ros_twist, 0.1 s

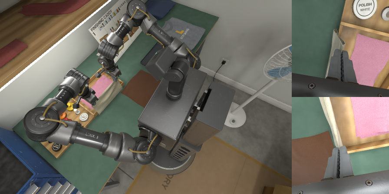R 473 -50 122, -1 0 -100, 100 -10 -1, 2. L 492 154 122, -1 0 -100, 100 -10 -1, 2. Base. Camera -6 322 958, 25 -38 -89, -87 -49 -4

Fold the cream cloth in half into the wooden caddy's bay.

right_twist: {linear: {x: 0.075, y: -0.008, z: -0.032}, angular: {x: 0.00, y: 0.00, z: 0.00}}
right_gripper: {position: 0.000}
left_twist: {linear: {x: 0.076, y: -0.006, z: -0.039}, angular: {x: 0.00, y: 0.00, z: 0.00}}
left_gripper: {position: 0.000}
cmd_vel: {linear: {x: 0.000, y: 0.000}, angular: {z: 0.00}}
